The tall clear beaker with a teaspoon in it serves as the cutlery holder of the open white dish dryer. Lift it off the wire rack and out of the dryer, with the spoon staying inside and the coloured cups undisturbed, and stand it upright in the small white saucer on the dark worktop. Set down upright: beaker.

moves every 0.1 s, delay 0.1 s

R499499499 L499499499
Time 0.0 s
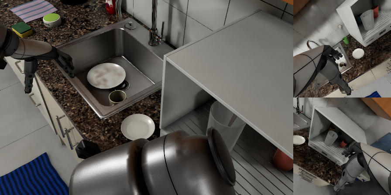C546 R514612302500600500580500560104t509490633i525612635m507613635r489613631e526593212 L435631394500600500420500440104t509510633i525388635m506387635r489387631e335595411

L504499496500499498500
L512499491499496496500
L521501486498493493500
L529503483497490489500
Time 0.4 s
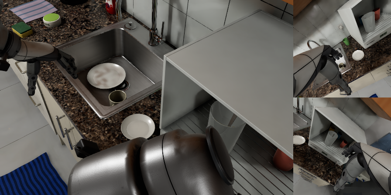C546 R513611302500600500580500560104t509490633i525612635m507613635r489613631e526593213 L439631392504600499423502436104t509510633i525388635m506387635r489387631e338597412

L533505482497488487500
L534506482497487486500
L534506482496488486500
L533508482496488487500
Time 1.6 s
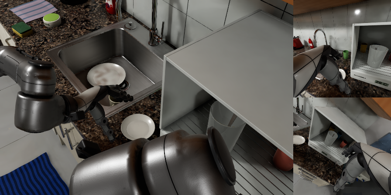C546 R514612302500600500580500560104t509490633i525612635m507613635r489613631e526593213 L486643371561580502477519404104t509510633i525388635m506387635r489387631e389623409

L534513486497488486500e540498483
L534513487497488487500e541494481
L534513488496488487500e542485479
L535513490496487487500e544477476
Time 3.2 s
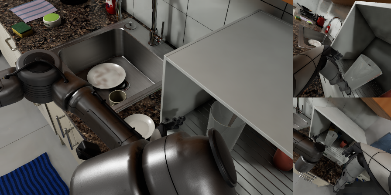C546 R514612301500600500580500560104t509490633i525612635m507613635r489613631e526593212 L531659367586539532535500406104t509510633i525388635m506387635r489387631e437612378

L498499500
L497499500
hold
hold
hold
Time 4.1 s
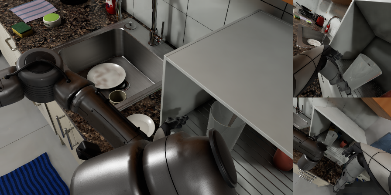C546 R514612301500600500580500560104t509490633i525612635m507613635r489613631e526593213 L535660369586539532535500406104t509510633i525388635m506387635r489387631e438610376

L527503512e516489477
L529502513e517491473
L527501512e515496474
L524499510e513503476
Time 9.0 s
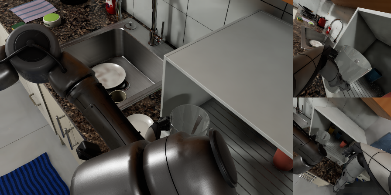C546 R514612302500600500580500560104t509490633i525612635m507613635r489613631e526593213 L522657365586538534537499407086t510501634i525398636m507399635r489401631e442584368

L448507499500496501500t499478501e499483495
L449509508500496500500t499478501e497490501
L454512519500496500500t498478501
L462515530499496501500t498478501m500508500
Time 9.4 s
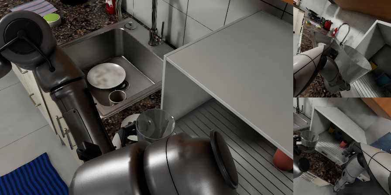C546 R514612301500600500580500560104t509490633i525612635m507613635r489613631e526593213 L503660366584539537540500408086t510501634i525398636m506399635r489401631e441579368

L470518538499496501500t498478501
L478519543500496500500t498478500r501504501
L487518546500496500500t498478500
L495517546500497500500t498478500r501505500
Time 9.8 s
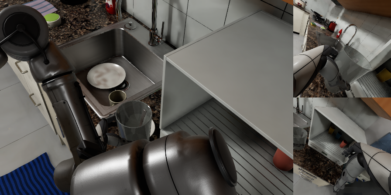C546 R514612302500600500580500560104t509490633i525612635m507613635r489613631e526593213 L490668382582539541545499411086t510501634i525398636m506399635r489401631e435582378

L501516544500497500500t498478500r500504500
L504515541500497500500t498478501
L505512534t498478501r500505500
L505507524t498478501
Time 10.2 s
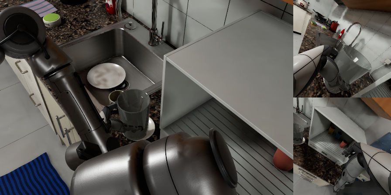C546 R514612301500600500580500560104t509490633i525612635m507613635r489613631e526593212 L490675401580539545549499413086t510501634i525398636m506399635r489401631e429587386

L503503513t498478500
Lt497478500
L499499500t497478500
Lt497478501
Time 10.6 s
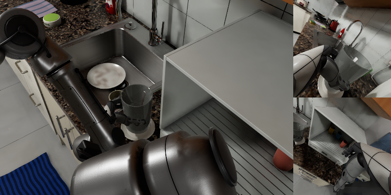C546 R514612302500600500580500560104t509490633i525612635m507613635r489613631e526593212 L492678408580540545549499413086t510501634i525398636m506399635r489402631e427589387

Lt497478501
Lt497478501
Lt497478500r500504500
Lt497478500
L500498499t497478500
Lt497478500
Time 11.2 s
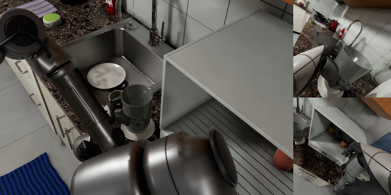C546 R514612301500600500580500560104t509490633i525612635m507613635r489613631e526593212 L492678408580540545549499413086t510501634i525398636m506399635r489402631e427589387

L499499500t497478500
Lt497478501
L498500500t497478501
L497504500500500501500t496478501
L497508501t496478500
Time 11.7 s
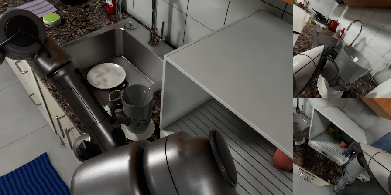C546 R514612301500600500580500560104t509490633i525612635m507613635r489613631e526593212 L492678408580540545549499413086t510501634i525399636m506399635r489402631e428589387

L498511501t496478500
L498512500t496478500
L498510500t496478500
L498507500t496478500e505508496
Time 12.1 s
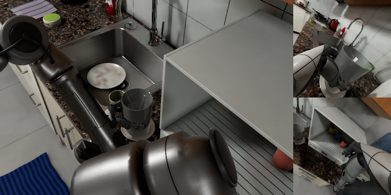C546 R514612301500600500580500560104t509490633i525612635m507613635r489613631e526593212 L492683409580540545549499413086t510501634i525399636m506399635r489402631e428593387

Lt496478500
L498500499501500501500t496478500
L498499500t496478500
Lt496478500
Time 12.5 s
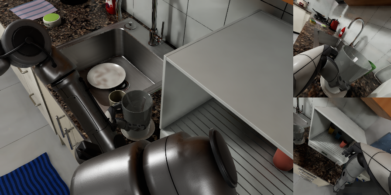C546 R514612301500600500580500560104t509490633i525612635m507613635r489613631e526593212 L492685408579540545549501413086t510501634i525398636m506399635r489402631e430595386

Lt496478500
Lt496478500
Lt498489501i500504501m500504500r500502500
L499500500t500500501i500501500m500501500r500501500
Lt500501500i500499500m500499500r500499500
hold
Lt500499500i500499500m500499500r500498500
Lt500501500i500499500m500498500r500498500
L498500500t499504500i500498501m500495500r500495500
Lt499507499i500495500m500490500r500491500
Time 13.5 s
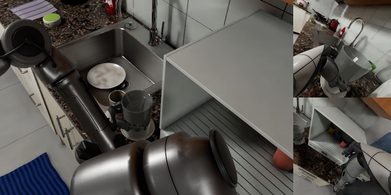C546 R514612301500600500580500560104t509490633i525612635m507613635r489613631e526593212 L492685409579541545549501413091t510504633i525396636m507398635r489399631e430595386

L495499498i500494499r500491500
L490498494t500502500i500494499r500493500
L482496490r500496500
L475493486
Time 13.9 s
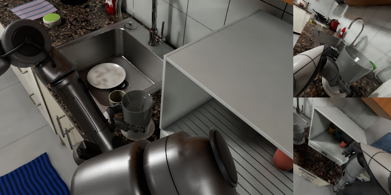C546 R514612301500600500580500560104t509490633i525612635m507613635r489613631e526593212 L490685407579541545549501413104t509511633i525389635m507388635r489389631e429595386

L470489484
L468485482
L469482483
L473481485
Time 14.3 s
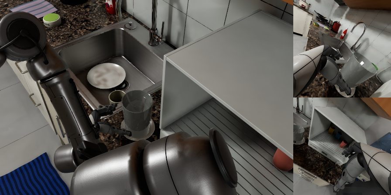C546 R514612301500600500580500560104t509490633i525612635m507613635r489613631e526593212 L478681401579541545549501413104t509510633i525389635m507388635r489387631e427590388

L479482488
L485486492
L491491495
L495496498
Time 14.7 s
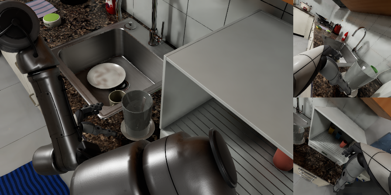C546 R514612301500600500580500560104t509490633i525612635m507613635r489613631e526593212 L469674395579541545549501413104t509510633i525389635m507388635r489387631e425585389

hold
hold
hold
hold
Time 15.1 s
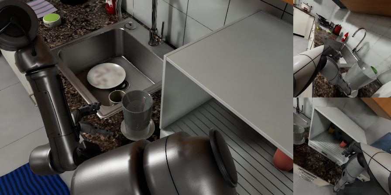C546 R514612301500600500580500560104t509490633i525612635m507613635r489613631e526593212 L468673395579541545549501413104t509510633i525389635m507388635r489387631e425584389

hold
hold
hold
hold
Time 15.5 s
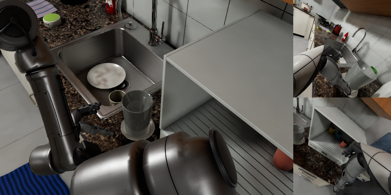C546 R514612301500600500580500560104t509490633i525612635m507613635r489613631e526593212 L468673395579541545549501413104t509510633i525389635m507388635r489387631e425584389

hold
hold
hold
hold
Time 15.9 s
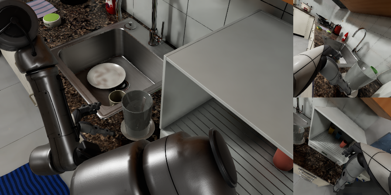C546 R514612301500600500580500560104t509490633i525612635m507613635r489613631e526593212 L468673395579541545549501413104t509510633i525389635m507388635r489387631e425584389

done
